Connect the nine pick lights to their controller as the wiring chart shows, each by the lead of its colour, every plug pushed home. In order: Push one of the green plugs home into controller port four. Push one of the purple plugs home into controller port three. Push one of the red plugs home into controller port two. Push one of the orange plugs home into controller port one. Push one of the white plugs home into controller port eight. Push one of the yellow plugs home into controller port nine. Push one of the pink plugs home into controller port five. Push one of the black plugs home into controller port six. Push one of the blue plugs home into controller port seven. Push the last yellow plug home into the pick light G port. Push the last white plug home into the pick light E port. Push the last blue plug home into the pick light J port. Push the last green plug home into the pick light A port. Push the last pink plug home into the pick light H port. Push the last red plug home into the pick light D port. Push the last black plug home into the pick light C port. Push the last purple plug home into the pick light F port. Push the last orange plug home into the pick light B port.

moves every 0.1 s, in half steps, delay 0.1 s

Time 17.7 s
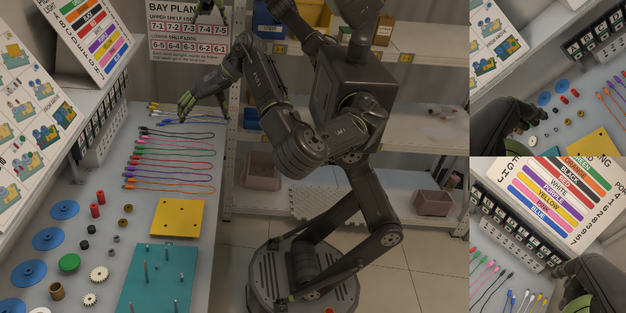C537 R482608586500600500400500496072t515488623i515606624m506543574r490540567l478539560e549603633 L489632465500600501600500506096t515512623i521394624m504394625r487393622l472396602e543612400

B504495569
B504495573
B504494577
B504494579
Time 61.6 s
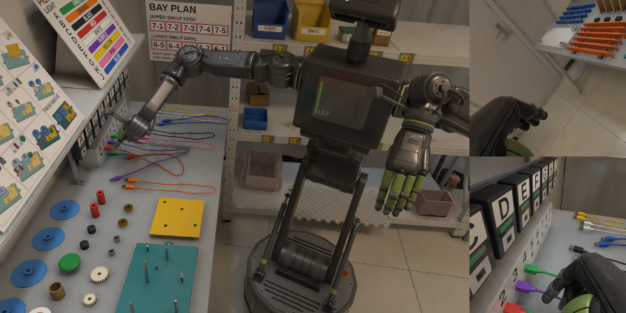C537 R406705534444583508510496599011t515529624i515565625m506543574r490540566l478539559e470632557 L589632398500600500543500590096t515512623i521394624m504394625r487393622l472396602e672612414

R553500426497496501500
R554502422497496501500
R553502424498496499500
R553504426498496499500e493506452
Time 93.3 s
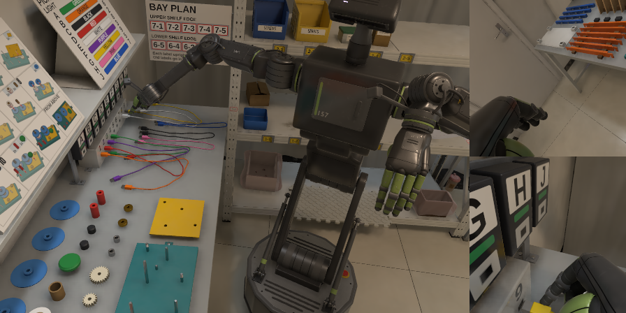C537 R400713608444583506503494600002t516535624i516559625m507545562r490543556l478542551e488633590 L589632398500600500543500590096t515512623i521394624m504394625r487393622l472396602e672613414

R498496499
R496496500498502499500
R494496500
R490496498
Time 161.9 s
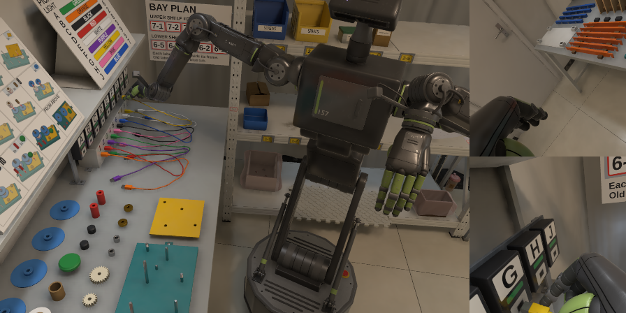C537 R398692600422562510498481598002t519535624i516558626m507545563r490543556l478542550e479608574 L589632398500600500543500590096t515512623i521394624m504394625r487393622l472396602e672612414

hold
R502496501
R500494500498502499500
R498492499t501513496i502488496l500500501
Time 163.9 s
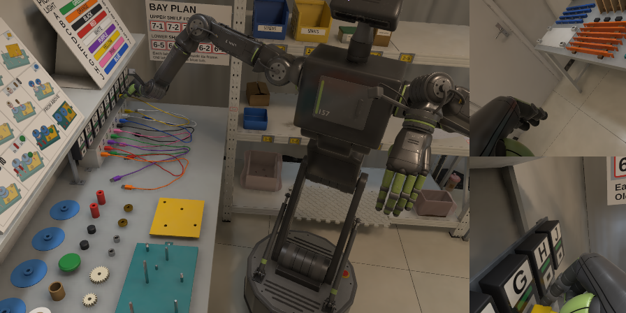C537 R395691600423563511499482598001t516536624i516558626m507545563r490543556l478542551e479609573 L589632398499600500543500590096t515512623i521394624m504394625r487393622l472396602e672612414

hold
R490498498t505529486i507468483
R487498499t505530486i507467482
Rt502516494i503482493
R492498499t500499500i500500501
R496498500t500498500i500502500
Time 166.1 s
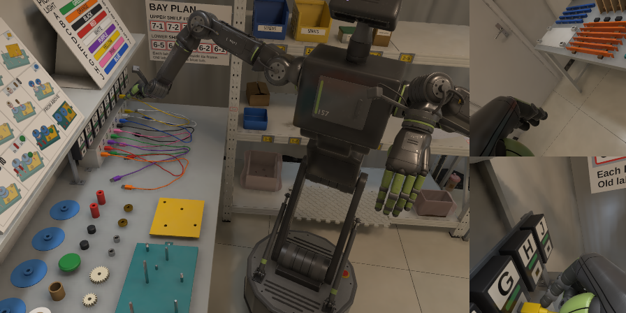C537 R399692600421561509506494600001t515536625i516559626m506543574r490540566l479539559e480606574 L589632398500600500543500590096t515512623i521394624m504394625r487393622l472396602e672612414

Rt503524489i504476489m500500497r500500497
R494496498t503517493i503484493m500500497r500500497l501500497
R485496494t502517494i502483493m500500497r500500497
R476496491t502517493i502482492m500500497r500500497l500500498
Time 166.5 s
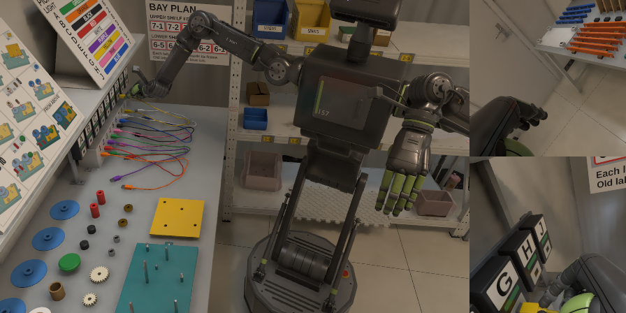C537 R399691600422561509507494600000t515540623i517556625m506544571r490540563l479539557e480606574 L589632398500600500543500590096t515512623i521394624m504394625r487393622l472396602e672612414

R469498490t503518493i503481492m500500497l500501498
R471500491t504519492i504479491m500500497r500501498
Rt504520491i504478490l500501498
Rt504521491i504477490m500501498r500501498
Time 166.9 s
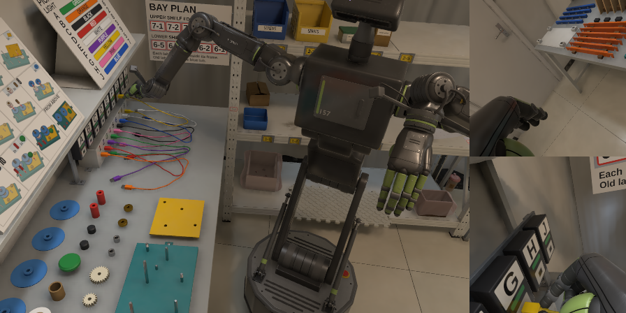C537 R397691600422562510507493600000t514540623i516557625m506544567r490541560l479540554e480608574 L590631398499600500543500590096t515512623i521394624m504394625r487393622l472396602e672612414

Rt504522490i504476489
Rt504523489i504475488m500500498r499501498l500501499
R483498495t504520491i504478490m500499500r499501500
R491498501t502508497i501489496m500500502r500500502l500500502
R499500504t502493501i500503500m500499507r500499506l501498505
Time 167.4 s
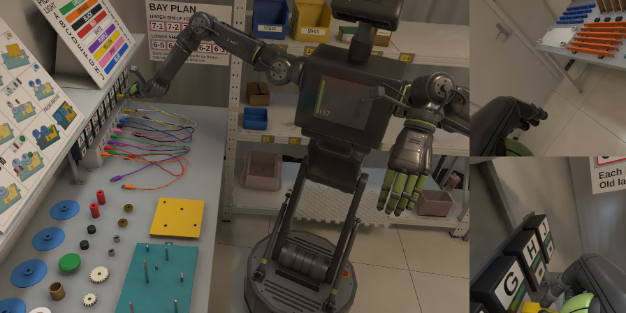C537 R397691599422562510507493600000t514541623i516557625m506544566r490542558l478541553e480608574 L590631398499600500543500590096t515512623i521394624m504394625r487393622l472396602e672612414

R499500502t501489501i499508500r500500504l500499503
R503496499t501488501i499509501m500501504r500500504l500500502
R509492499i499509501m500500502l500500502
R521488502t500498500i499503500m500500502r500500502
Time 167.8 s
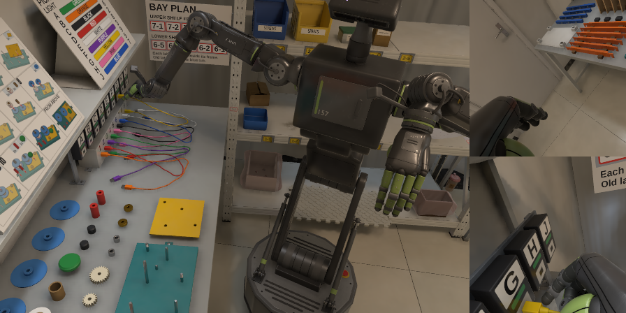C537 R397691599422561509506494600010t515529624i515564625m506544572r490541564l478540557e480607574 L589632398500600500543500590096t515512623i521394624m504394625r487393622l472396602e672612414

R534480501i499500500r500499501
R544474502i500498500r500499501l500500501
R550474509
R542482529501498498500
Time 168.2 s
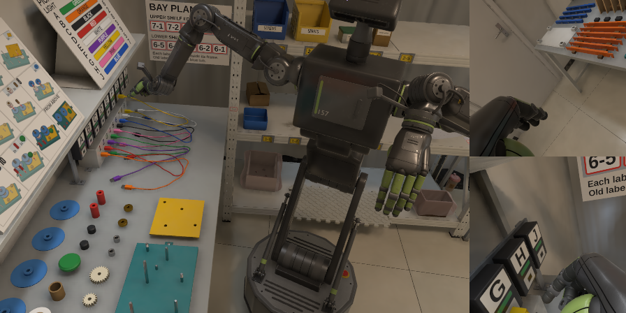C537 R405687600421561509506494600011t515528624i515565625m506544574r490540566l478540559e482601575 L589632398500600500543500590096t515512623i521394624m504394625r487393622l472396602e672612414

R526494560501498496500l501499501e513488511
R513514576502500494500
R506538573500500496500
R506556556500498496500
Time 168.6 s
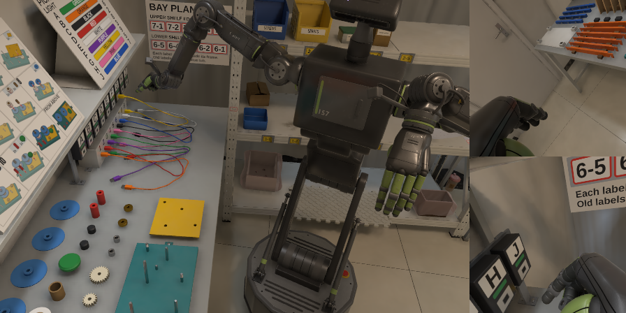C537 R410689613423563509505492600011t515528624i515565625m506544574r490540566l479539560e485598577 L589632398500600500543500590096t515512623i521394624m504394625r487393622l472396602e672612414

R504566538501498496500
R503570525501500496500
R504568517501500496500
R504558512
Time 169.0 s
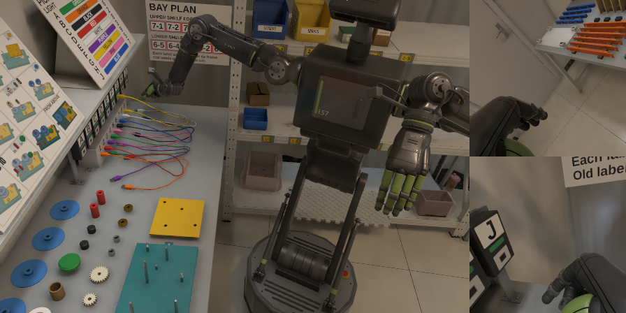C537 R410704621425566508503492600011t515528624i515565625m506544574r490540566l479539560e480610576 L589632398500600500543500590096t515512623i521394624m504394625r487393622l472396602e672612414

R505548510503500499500
R503530508
R503510503
hold
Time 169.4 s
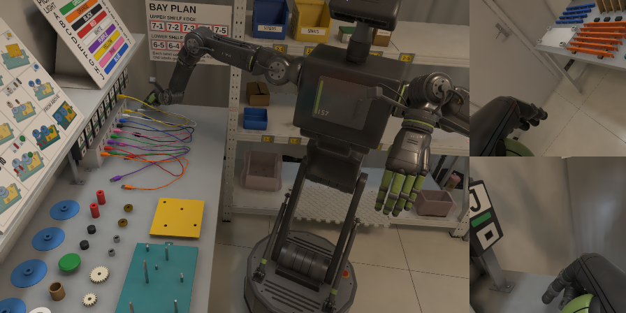C537 R410713623426566508503491600011t515528624i515565625m506544574r490540566l479539560e477621574 L589632398500600500543500590096t515512623i521394624m504394625r487393622l472396602e672612414

hold
R488514504500504500500
R476530508
R481536503502502501500
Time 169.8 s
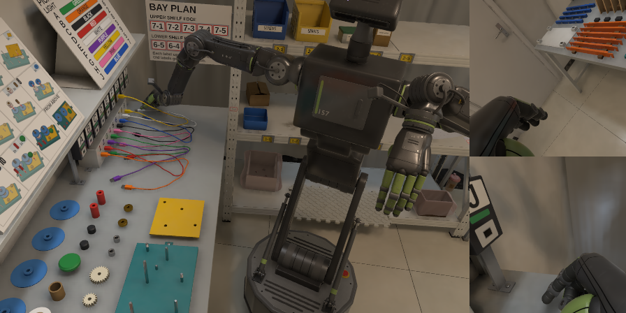C537 R408716623426566509504491600011t515528624i515565625m506544574r490540566l479539560e477623574 L589632398500600500543500590096t515512623i521394624m504394625r487393622l472396602e672612414

R495530502502502501500t500504500i500496500
R502518501
R504506500t499504500i500495500
Rt499503500i501495500
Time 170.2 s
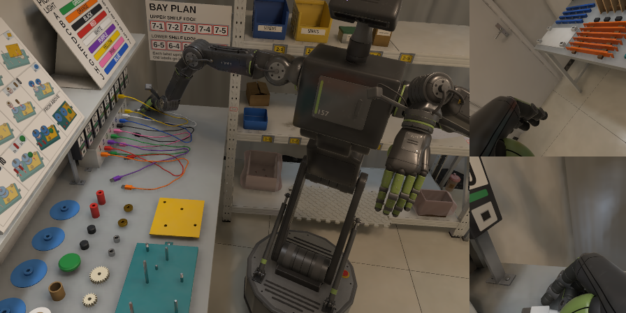C537 R406721624426566511505490599006t517532624i515561625m506544574r490540566l479539560e476632571 L589632397500600500543500590096t515512623i521394624m504394625r487393622l472396602e672612414

Rt499503500i501495500
Rt499504499i501495499
R503504499t499515495i502484494m500500498r500501498l500501498
R503500499t500525491i504475489m500500497r500500497l500500497
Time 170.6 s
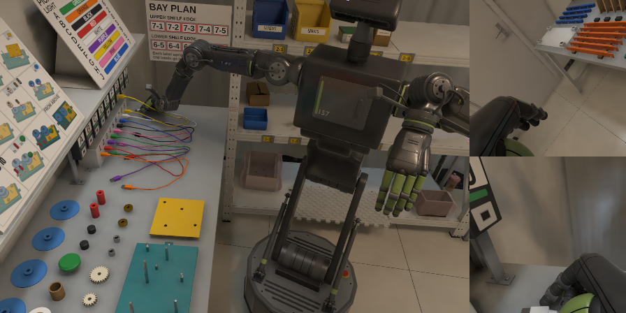C537 R406721624426566511505490599003t517533624i516559626m506544574r490540566l479539560e476632571 L589632398500600500543500590096t515512623i521394624m504394625r487393622l472396602e672612414

R506474500500502500500t501527489i505473487m500500497r500500497l500500497
R509444499500504500500i505474488m500500497r500500497l500500497
R511416500499506502500m500500497r500500497
R511406498500508500500t502524490i504476489m500500497r500500497l501501498
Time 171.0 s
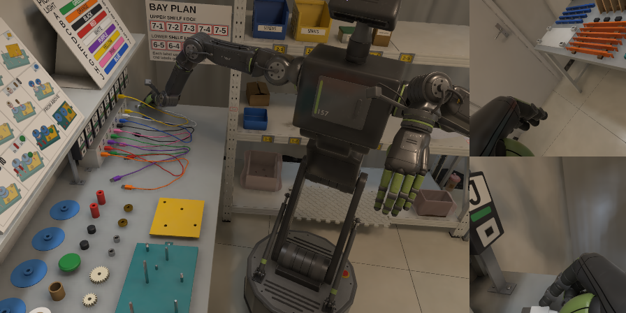C537 R407714624426566512508490599001t516534624i516557625m506544570r490540562l479539556e477626573 L589631398500600500543500590096t515512623i521394624m504394625r487393622l472396602e672612414

R510400487500508500500t502526489i505474488m500500497r500500497l501501498
R507406471500506500500m500500497l500501498
R502428445500506500500m500500497r500501498l500500498
R498448418500508500500m500500497r500501498l500501498
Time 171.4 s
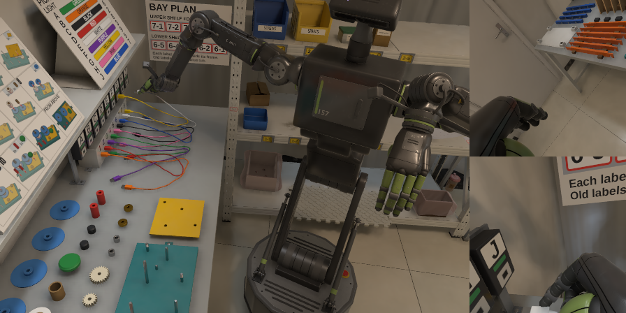C537 R409693620427566517513490599001t516534624i516557625m506544566r490540559l479540553e481606576 L589632398500600500543500590096t515512623i521394624m504394625r487393622l472396602e672612414

R496464402500508500500
R496474395500506500500m500501498r499501499l500501499
R497484393500506500500e494514500
R495490393500508500500
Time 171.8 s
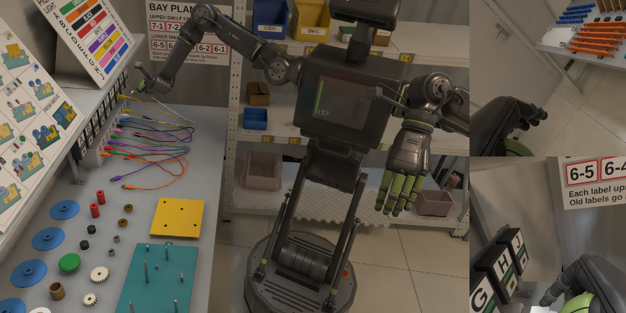C537 R408686598428566521519490598002t516534624i516557625m506545563r490541557l479541551e483600575 L589632398500600500543500590096t515512623i521394624m504394625r487393622l472396602e672612414

R495498393500508500500r500502499
R493506396500506500500
R483512407499506502500
R473516425499506502500
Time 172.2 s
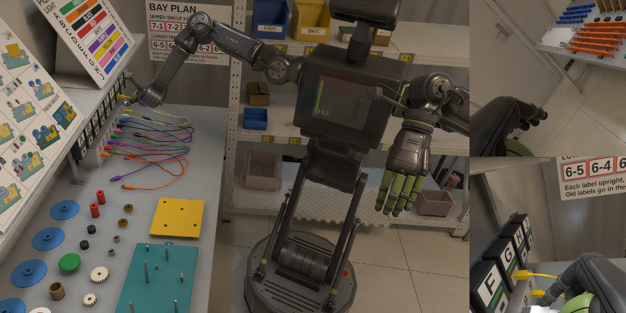C537 R406687575430567525525490596002t516534624i516557625m506545563r490543556l478542551e479609574 L589632398500600500543500590096t515512623i521394624m504394625r487393622l472396602e672612414

R468518455
R467514485t501519493i503481492
R481506499t501516494i503483493
R495500502t501514496i503486495m500500499
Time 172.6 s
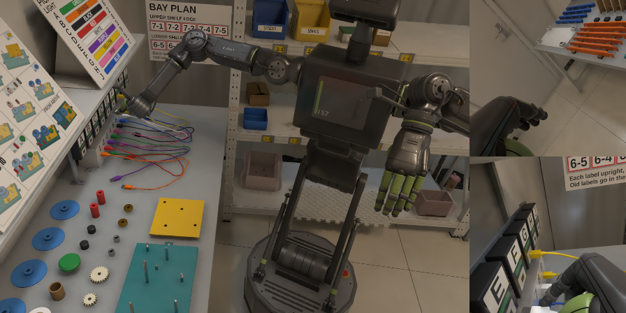C537 R399691567431567527528490596002t516534624i516557625m507545563r490543556l478542551e475623570 L589632397500600501543500590096t515512623i521394624m504394625r487393622l472396602e672612414

R502496501t500512496i502488495
Ri502488496
hold
hold
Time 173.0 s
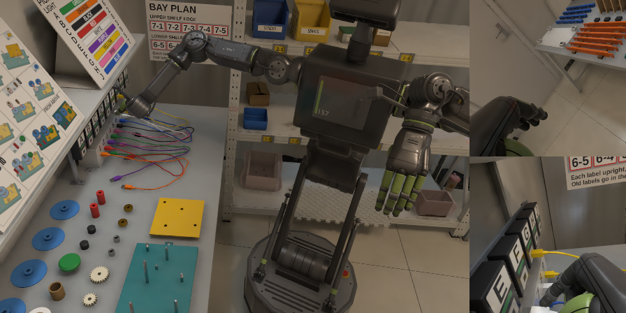C537 R399691567430567527527490596003t516534624i516558626m507545562r490543556l478542551e475623569 L589632398500600500543500590096t515512623i521394624m504394625r487393622l472396602e672612414

hold
R500500504492494510500
R500504506486490518500
R498502506490494513500t501514496i502486495m500500501
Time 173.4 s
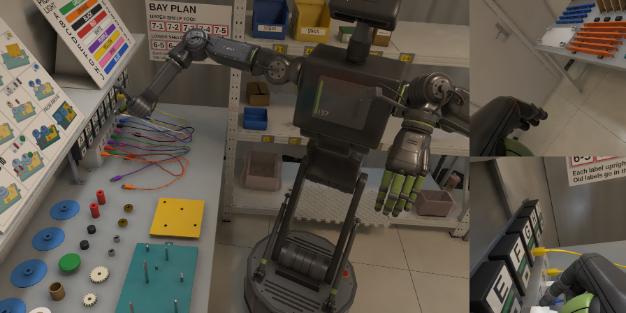C537 R398691567426564522525495597003t516534624i516558626m507545562r490543556l478542551e475622570 L589632397500600501543500590096t515512623i521394624m504394625r487393622l472396602e672612414

R495498502t501513496i501487495
R496498500
hold
hold
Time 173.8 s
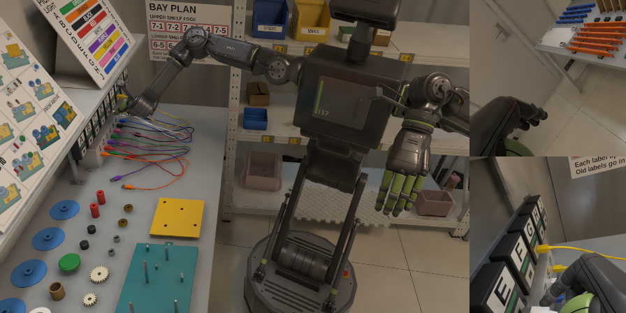C537 R397692568424562519523498597003t516534624i516558625m507545563r490543556l478542551e475621570 L589632398500600500543500590096t515512623i521394624m504394625r487393622l472396602e672612414

hold
R502494501500498500500
R501494498502496501500
R496494499
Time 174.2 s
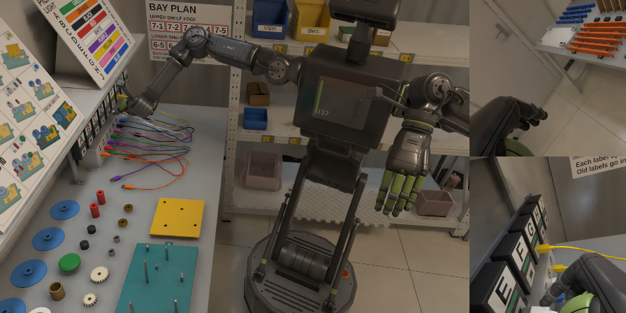C537 R397691568424562519522498597003t516534624i516558625m507545563r490543556l478542551e476620570 L589632398500600500543500590096t515512623i521394624m504394625r487393622l472396602e672612414

R494496500
R491496501
R489494502500500500500
Rt503515495i503485494
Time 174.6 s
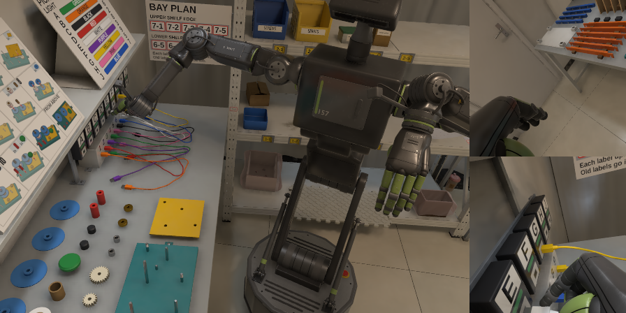C537 R395691567424562519522497598003t515534624i516558626m507545563r490543556l478542551e475621570 L589632398500600500543500590096t515512623i521394624m504394625r487393622l472396602e672612414

R495496502t503518494i503482493
Rt504520493i504480492
Rt504523491i504478490
Rt504525490i503475488
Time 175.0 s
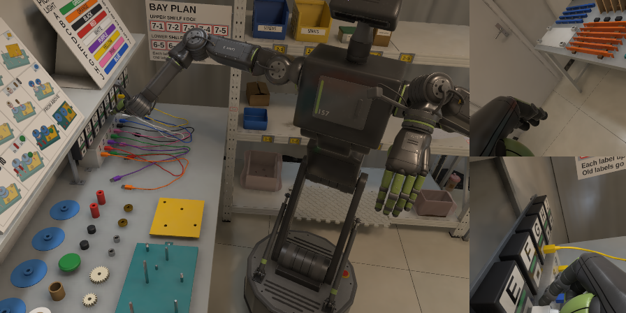C537 R394691567424562518521497598002t516535624i520558626m507545563r490543556l478542551e475622570 L589632398500600500543500590096t515512623i521394624m504394625r487393622l472396602e672612414

Rt504527488i502471485
R493498502t505531486i504468483
R489498502t505527488i505472486
R491498501t503511497i503488496
